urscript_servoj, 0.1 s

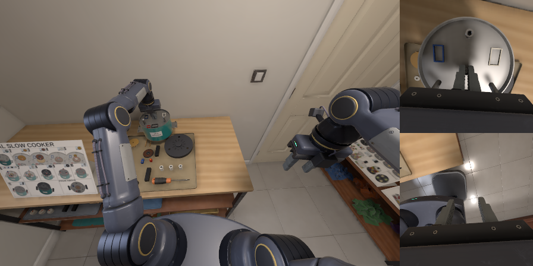R joints -6 -15 5 107 -18 92 11, 283 -264 1222, 0 0 -100, 0 -100 0, 48. L joints 7 49 -5 48 -17 71 7, 651 357 1050, 14 3 -99, 26 -96 0, 5. Torso joints 580. Base. Camera 53 7 1592, 67 8 -74, 11 -99 0
servoj([-0.1033, -0.2618, 0.0916, 1.8590, -0.3185, 1.6096, 0.1895]) # right
rq_move(145) # right
servoj([0.1259, 0.8547, -0.0929, 0.8394, -0.2904, 1.2471, 0.1274]) # left
rq_move(243) # left
set_torso([0.580])
set_base([0.000, 0.000, 0.0000])

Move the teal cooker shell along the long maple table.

servoj([-0.1038, -0.2635, 0.0931, 1.8612, -0.3188, 1.6093, 0.1914]) # right
servoj([0.1253, 0.8486, -0.0928, 0.8403, -0.2908, 1.2507, 0.1267]) # left
rq_move(255) # left
set_base([0.003, -0.013, 0.0009])
